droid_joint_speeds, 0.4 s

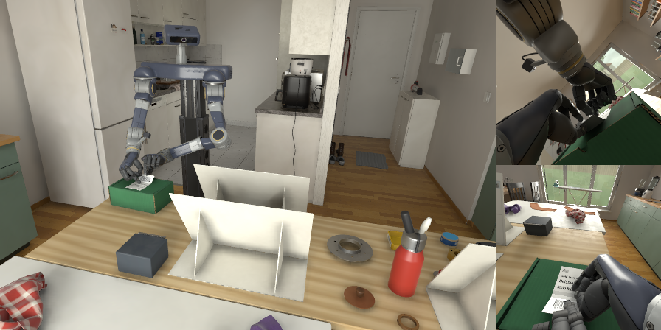R joints -7 38 -26 71 4 -59 59, 630 46 101, 14 49 -86, 97 -25 1, 0, tips 21 44 80, 18 45 124, 6 43 74, -10 40 66, -22 39 60. L joints 23 47 -110 80 -52 -86 106, 580 60 120, 85 19 -49, -50 1 -87, 1, tips 16 -34 125, 16 -56 125, 6 -45 67, -10 -41 59, -22 -41 54. Torso joints 602. Base. Camera 1748 798 687, -91 -21 -36, -24 97 3

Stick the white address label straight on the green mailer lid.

[0.00, 0.00, 0.00, 0.01, 0.00, 0.00, 0.00, 1.00, 0.000, 0.000, 0.000, -0.002, 0.004, 0.002, 0.000, 0.000, 0.000, 0.000, 0.000, 0.000, 0.000, 0.000, 0.000, 0.05, 0.00, -0.10, 0.12, 0.00, -0.11, -0.03, 0.92, -0.003, 0.002, -0.002, 0.001, -0.004, 0.000, 0.000, 0.000, 0.004, 0.000, 0.000, 0.005, 0.002, 0.004, 0.008, -0.002, 0.000, 0.000, 0.000]
